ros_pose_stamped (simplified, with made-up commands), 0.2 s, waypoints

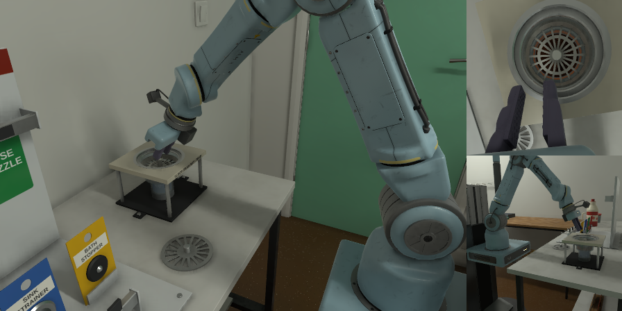R 596 -24 152, 49 -1 -87, -4 -100 0, 22. Camera 133 566 508, 39 -80 -45, -90 -44 0
pose: {position: {x: 0.5962, y: -0.0244, z: 0.1521}, orientation: {x: 0.968, y: -0.018, z: 0.252, w: 0.003}}
gripper: {position: 0.0220}

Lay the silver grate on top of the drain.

pose: {position: {x: 0.5577, y: 0.0087, z: 0.1532}, orientation: {x: 0.969, y: 0.012, z: 0.248, w: -0.003}}
